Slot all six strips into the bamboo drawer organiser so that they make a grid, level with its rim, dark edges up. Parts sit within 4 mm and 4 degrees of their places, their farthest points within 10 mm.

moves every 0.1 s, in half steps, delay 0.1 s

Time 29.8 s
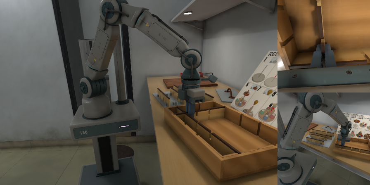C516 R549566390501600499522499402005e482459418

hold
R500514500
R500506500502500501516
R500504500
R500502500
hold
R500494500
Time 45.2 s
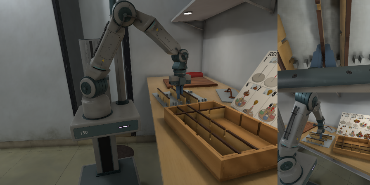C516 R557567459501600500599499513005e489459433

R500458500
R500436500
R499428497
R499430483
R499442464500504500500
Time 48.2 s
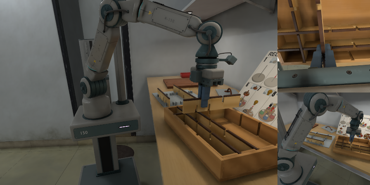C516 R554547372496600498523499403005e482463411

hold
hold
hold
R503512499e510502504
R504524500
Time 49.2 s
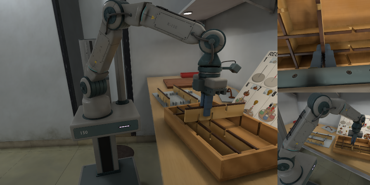C516 R555553369496600498522499402005e485465410

R499520502502500489500
R499528502
R498534499
R498540499
R498538499
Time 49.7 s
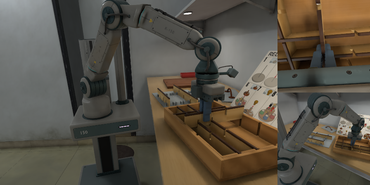C516 R555559369501600499522499402005e484465409

R498538499
R500538500
R500534500
R500532500
R500526500
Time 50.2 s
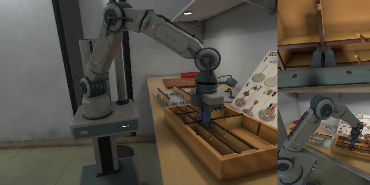C516 R555565369501600499522499402005e486467407

R500524500
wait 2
R500514500
R500506500500500500516
R500504500
hold
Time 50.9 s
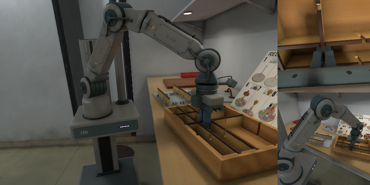C516 R555566369501600499522499402021e486467407

hold
R500494500
R500476500
R501454503
R502438515500498500500
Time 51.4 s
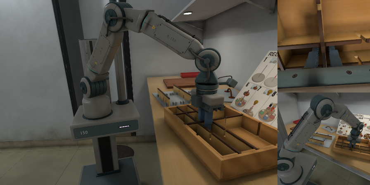C516 R555563369501600499522499402021e485466408

R506434532500492500500
R510450549500480500500
R510468559500470500500
R511484561500464500500
R511490561500460500500
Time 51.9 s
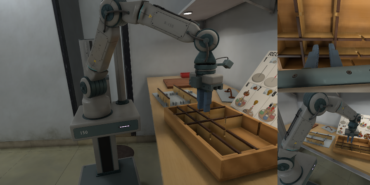C516 R557550380501600499537498407021e481460415

R510494559500460500500
R512496560500462500500
R512498560502462501500
R512500560502462501500
R512500560500462500500
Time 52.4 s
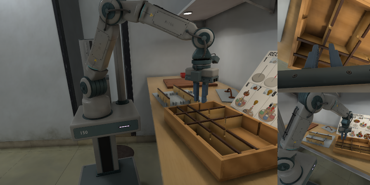C516 R560549396501600499568499426021e481459419

R509500560500460500500
R509500560500460500500
R512500560500462500500
R512500560500462500500
R511502561500462500500
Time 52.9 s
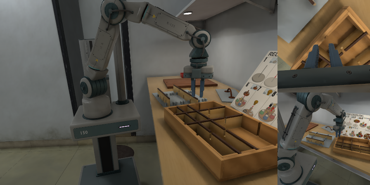C516 R563549412501600499589499455021e482458422

R509504560500462500500
R510504559500462500500
R512506560501462498500
R512506560500462500500
R510508559500462500500
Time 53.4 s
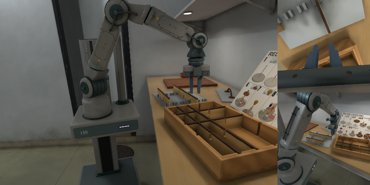C516 R567550429501600499599498489021e485459424

R512510560500462500500
R510512556500472500500
R508510548500484500500
R505506527
hold
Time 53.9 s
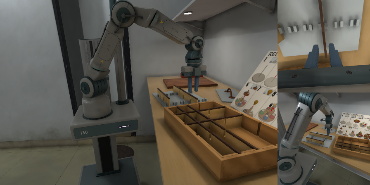C516 R569553443501600499599499514021e489461427

R500500500
hold
R498500503
R497502519
R493506541
R491516560
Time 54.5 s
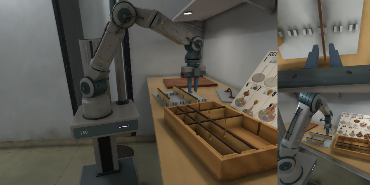C516 R569553446501600499599499514021e490461428

R489528566502500501500
R492540550
R496546526
R497544508
R499536502
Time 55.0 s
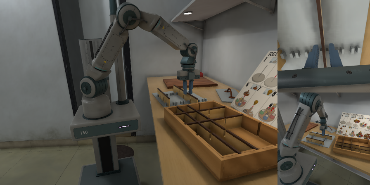C516 R567563458501600500599499514021e495463431

R500522500
hold
R498502499
R498500499500500500479
hold
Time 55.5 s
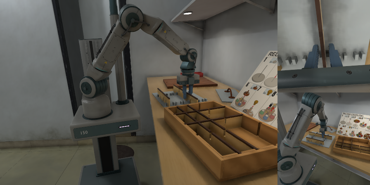C516 R567567458501600500599499514021e496464431

hold
hold
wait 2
R500478500
R500454500
R500434500
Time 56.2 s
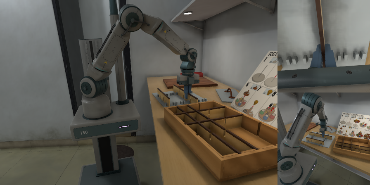C516 R567564457501600500599499514005e494463431

R499424497
R496430481500504500500
R491444466500510500500
R488466459500520500500
R488482462500532500500
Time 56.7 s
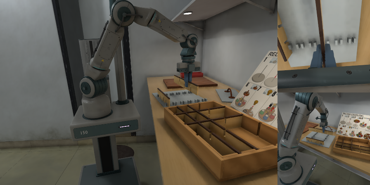C516 R566547453501600500600499509005e485457431

R491492466500538500500
R492494471500538500500
R492496471500538500500
R491498473502538501500
R492500471502538501500
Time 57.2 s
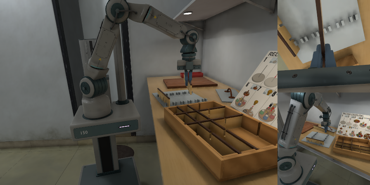C516 R563545444501600500597499474005e482455431

R492500471500538500500
R492498471500538500500
R492498471500538500500
R492500471500538500500
R492500471500536500500
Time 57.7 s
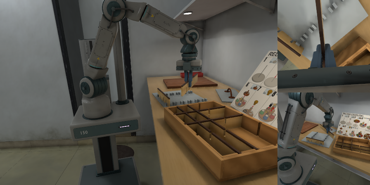C516 R561545437501600500582499442005e479454432

R492498471502536501500
R495500471502538501500
R495500471499538502500
R495500473499538502500
R495498473500538500500
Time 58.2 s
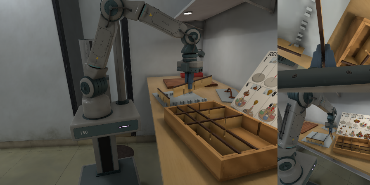C516 R560545429500600500557500418005e478454431

R498498470500538500500
R498500470500538500500
R498500470500536500500
R499500471500536500500
R499500471500538500500
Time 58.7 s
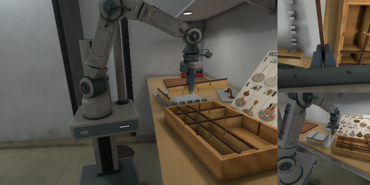C516 R559545421500600500525500403005e478454430

R502500471502538501500
R504498472502538501500
R505498470500538500500
R505500473500538500500
R506500471500538500500
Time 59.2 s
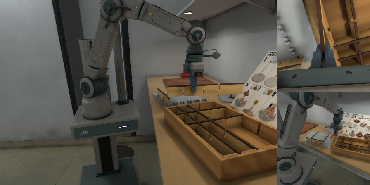C516 R560545414500600501490501400005e480455429

R508500472500536500500
R510500473500536500500
R512500474500538500500
R513500472500538500500
R513500472502538501500
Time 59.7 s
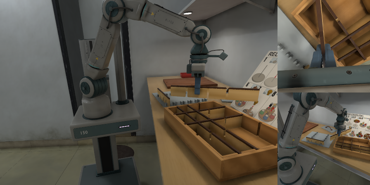C516 R562545406500600501456501410005e483457427

R510500473502538501500
R510500473499538502500
R512500474499536502500
R513500472500536500500
R511502471500538500500
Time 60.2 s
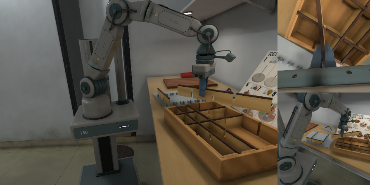C516 R566545399500600502428501430005e487460425

R510502473500538500500
R512502474500538500500
R512502474500538500500
R514502471502538501500
R515502469501536503500
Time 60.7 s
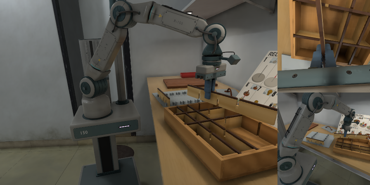C516 R568546393500600503410501457005e490462423

R513504464499528502500
R514502466498518499500
R508500476500510500500
R504500490500504500500
hold
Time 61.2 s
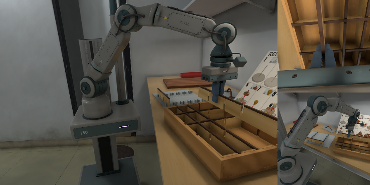C516 R572547384500600503402500478005e495467420

hold
R500512500
R500524500
R500528500
R500522500498500499500
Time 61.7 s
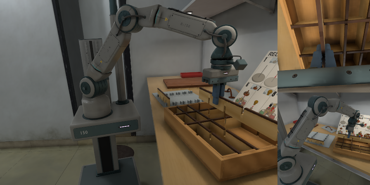C516 R572550384500600503402501478005e496468420

R499512497
R499508497498500499500
R499514497496500500500
R500522500494500498500
R499528502
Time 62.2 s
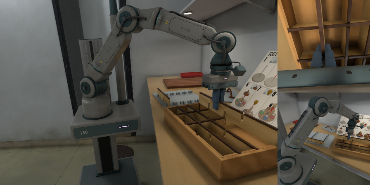C516 R572554384501600500402501478005e497468420

R499536502500500500500
R501544503
R501544503
R501544503e517516496
R499544502
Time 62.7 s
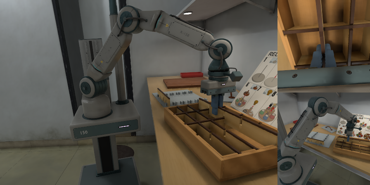C516 R572560384502600497402501479005e498469421

R500544500
R500538500
R500532500
R499526502
hold
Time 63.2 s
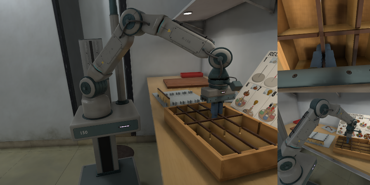C516 R572565384502600499402501478005e500471420

hold
R500514500
R499506502500500500516
R499504502
R500500500
hold
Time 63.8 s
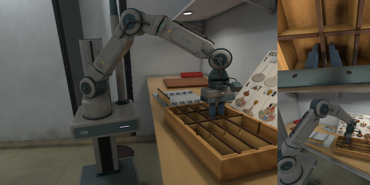C516 R572566384502600499402501478021e500471420

R500494500
R500478500
R499458502
R494440510
R487434525
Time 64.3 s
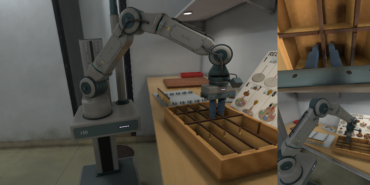C516 R572560384502600499402501478021e497468422

R473444551
R458462575501502503500
R449478588501504503500
R449488593500504500500
R449496593500504500500
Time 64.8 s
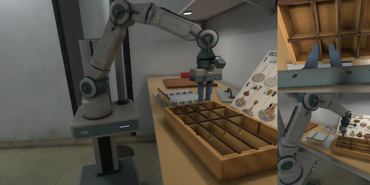C516 R562549402501600499402501480021e484456433

R447498592
R447500592502504501500
R449502593
R449504593502504501500
R449508593
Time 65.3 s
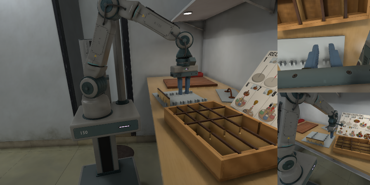C516 R549549426501600499401501483021e471449443

R449512588500504500500
R453514582
R464512565
R475510543
R487506520
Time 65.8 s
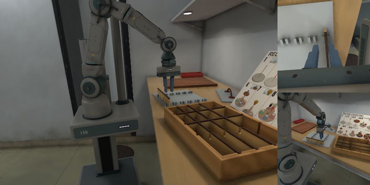C516 R537552447502600499401502485021e462446448

R496502507
hold
hold
R497502524
R494506551
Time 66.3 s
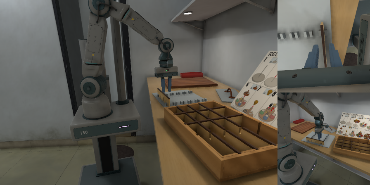C516 R536553450501600500401501486021e462446448

R491514575
R488524582502502501500
R490538565
R497548536
R500548512
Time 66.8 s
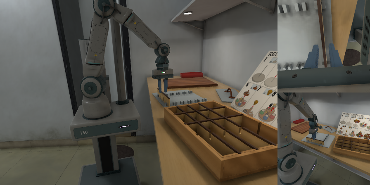C516 R534561467501600500401501486021e467448451

R498542503
R498524499500500500500
R500508500
R500502500
hold
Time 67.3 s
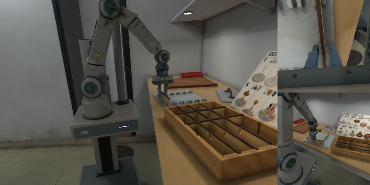C516 R534567468501600500401501486021e471449452

hold
R500498500500500500479
hold
hold
hold
hold
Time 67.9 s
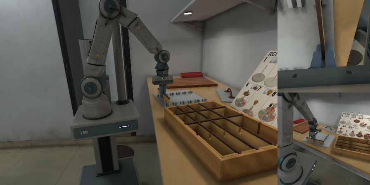C516 R534567468501600500401501486005e471449452

hold
R498480499
R500456500
R500434500
R502426497
R507430481
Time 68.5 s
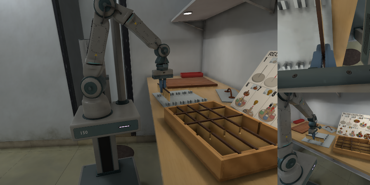C516 R534555467501600500401501486005e463447451

R513442461500504500500
R523462434500514500500
R525480414499526502500
R529492409499534502500
R529498409499536502500
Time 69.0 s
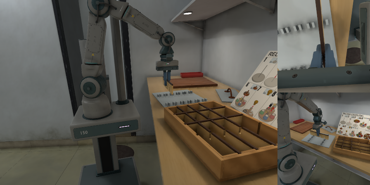C516 R540545450500600500400500503005e462446448

R528500411497536501500
R527500413497536501500
R528500414500538500500
R527500413500538500500
R527500413497536501500e536514485
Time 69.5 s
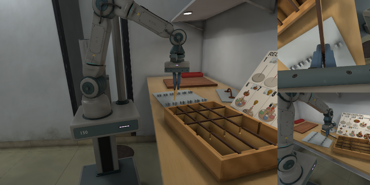C516 R547545426499600500407499537005e470449442

R525500414497536501500
R527500415497538501500
R528500411499538502500
R527500413499536502500
R528502414497536501500
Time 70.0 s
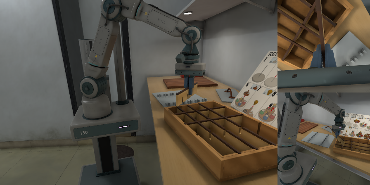C516 R554545403497600499425498566005e481454436

R527500413497538501500
R528500414498538499500
R527500413498536499500
R527502413497536501500
R527502413497536501500
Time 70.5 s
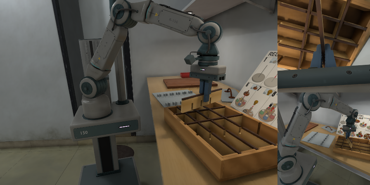C516 R561545380496600499451499587005e493463427

R527504413497536501500
R527506413497534501500
R527508415497530501500
R523508429498520499500
R515506450
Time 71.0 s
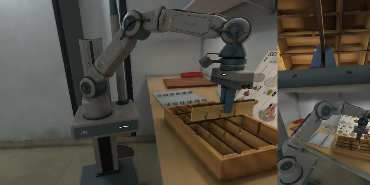C516 R568547358495600498478500597005e503477414

R507502474498502499500
hold
hold
hold
R499510502
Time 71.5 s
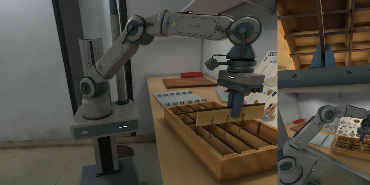C516 R569547355496600498478501598005e505480412

R500520504
R500524504
R502520501
R502514501501500498500
R504508500
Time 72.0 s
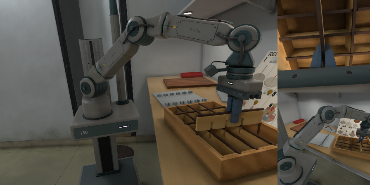C516 R569553355496600498478501598005e505480412

R502510501502500494500
R500518500504500490500
R497526501503500492500
R497536501
R498544499
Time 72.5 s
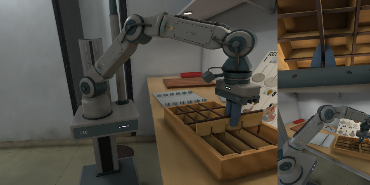C516 R569556355502600499478501598005e504479412

R498546499
R497546501
R499542502
R497544501
R499544502
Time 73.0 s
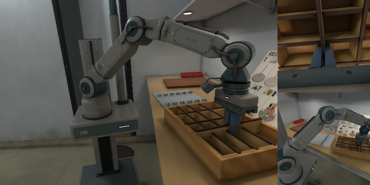C516 R569563355501600499478502598005e505481411

R499536502
R499528502
hold
hold
R499512502
R499504502502500501516
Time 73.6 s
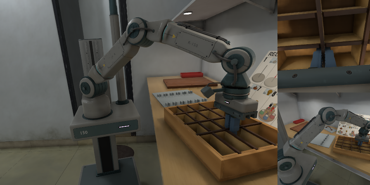C516 R569565355501600499478501598005e506482411

R499502502
hold
hold
R498496499
R500482500
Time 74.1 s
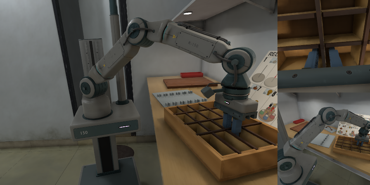C516 R569566355500600499478501598021e506482411

R500462500
R500438500
R497422501500500500540
R487414509500500500540
R478414517500500500540
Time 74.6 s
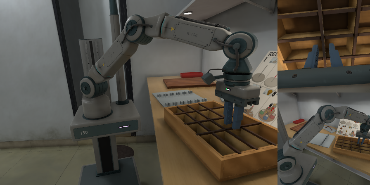C516 R569551355501600499478501598051e502477413

R465422525500500500540
R460434529500500500534
R465452525
R475468517
R487486509
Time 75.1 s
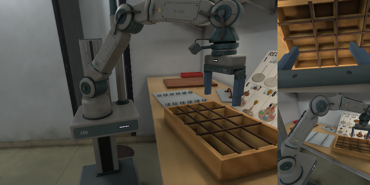C516 R560534362501600499479501598110e493466420

hold
hold
hold
hold
hold
